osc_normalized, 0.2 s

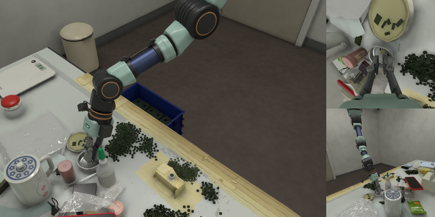R 91 -575 29, 22 -40 -89, -27 85 -45, 10. Base. Camera 647 -597 739, -65 30 -70, 41 91 1

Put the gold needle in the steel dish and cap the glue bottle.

[-0.005, 0.036, 0.141, 0.000, 0.000, 0.000, 0.17, 0.000, 0.000, 0.000]
